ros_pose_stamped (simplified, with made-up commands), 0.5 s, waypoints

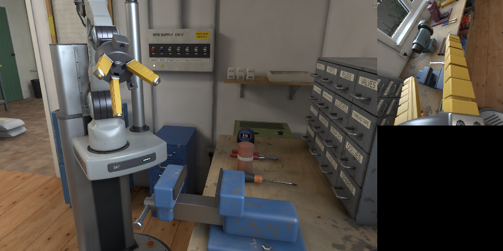R 463 -60 312, 88 -13 -46, -28 -92 -27, 101. Camera 990 -249 417, -80 52 -31, 55 84 0
pose: {position: {x: 0.4628, y: -0.0604, z: 0.3117}, orientation: {x: -0.833, y: 0.194, z: -0.517, w: 0.040}}
gripper: {position: 0.1007}

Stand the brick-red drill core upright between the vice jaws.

pose: {position: {x: 0.4549, y: 0.0828, z: 0.2584}, orientation: {x: -0.950, y: 0.046, z: -0.300, w: 0.078}}
